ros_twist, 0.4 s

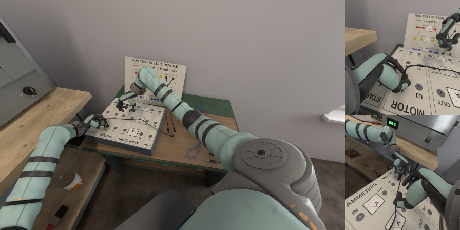R 568 -118 173, -36 24 -90, 59 81 -2, 12, tips 14 22 90, 14 57 92, 5 37 63. L 611 -17 108, -16 -74 -65, -98 21 0, 0, tips 17 -29 91, 16 -45 91, 6 -37 53. Base. Head -36 41. Camera 143 -48 612, 50 -44 -75, -57 -81 9

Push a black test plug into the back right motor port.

right_twist: {linear: {x: -0.117, y: -0.136, z: -0.010}, angular: {x: -0.46, y: -0.16, z: -0.81}}
right_gripper: {position: 0.012}
right_thumb: {thumb_x: 0.000, thumb_y: 0.000, thumb_z: 0.000}
right_index: {index_x: 0.000, index_y: 0.000, index_z: 0.000}
right_middle: {middle_x: 0.000, middle_y: 0.000, middle_z: 0.000}
left_twist: {linear: {x: 0.002, y: 0.001, z: 0.004}, angular: {x: 0.00, y: 0.01, z: 0.00}}
left_gripper: {position: 0.014}
left_thumb: {thumb_x: -0.002, thumb_y: 0.029, thumb_z: 0.004}
left_index: {index_x: -0.005, index_y: -0.032, index_z: 0.003}
left_middle: {middle_x: 0.000, middle_y: 0.000, middle_z: 0.017}
cmd_vel: {linear: {x: 0.000, y: 0.000}, angular: {z: 0.000}}
head: {pan: 0.00, tilt: 0.00}
